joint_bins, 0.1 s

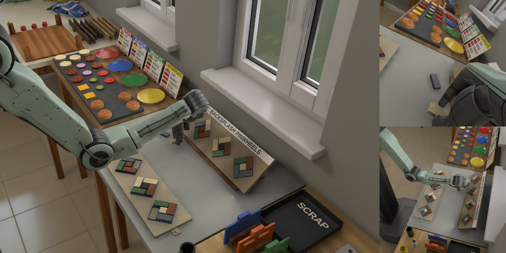R joints 5 23 84 37 -99 -67, 616 81 47, -7 1 -100, 31 95 -1, 7, tips 19 38 148, 21 75 150, 8 53 82, -13 49 73. Torso joints 704. Base. Camera 51 -879 930, 44 67 -60, 84 -54 1

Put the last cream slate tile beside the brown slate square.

127 118 147 119 132 150 10 128 128 128 128 128 128 128 128 128 128 128 128 128 128 128 128
